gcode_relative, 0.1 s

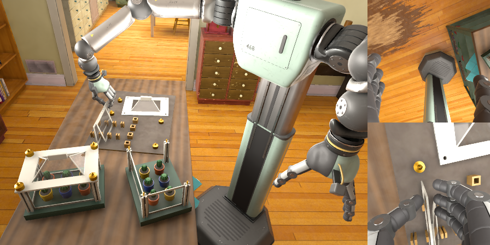R 462 -576 114, -25 2 -97, -67 72 19, 13, tips 0 -17 145, 23 15 146, 0 14 146, -23 14 147. L 448 382 378, -1 0 -100, 40 -92 0, 126, tips 0 76 145, 23 -74 147, 0 -74 147, -23 -74 147. Base. Camera 931 440 847, -56 -56 -61, -74 67 6

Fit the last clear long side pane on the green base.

T1 G91 G1 X0.0 Y0.0 Z0.0 A0.0 B0.0 C0.0 S5.5
